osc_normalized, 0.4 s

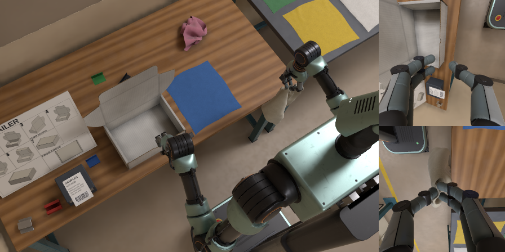R 404 -291 1011, -1 0 -100, 100 1 -1, 0, tips 0 -16 144, 12 -1 145, -12 0 146. L 418 288 1073, 34 0 -94, -94 1 -34, 24, tips 0 21 146, 12 -20 147, -12 -20 147. Base. Camera 18 547 2476, 28 -25 -93, -54 -84 6

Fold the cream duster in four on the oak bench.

[-0.004, 0.014, 0.006, 0.009, -0.011, 0.042, 1.00, 0.000, 0.074, -0.048, 0.000, -0.059, -0.035, 0.000, -0.058, -0.046, -0.003, -0.008, -0.005, -0.020, 0.002, 0.000, 0.46, 0.000, 0.031, 0.000, 0.000, -0.032, 0.000, 0.000, -0.032, 0.000, 0.000, 0.000, 0.000]
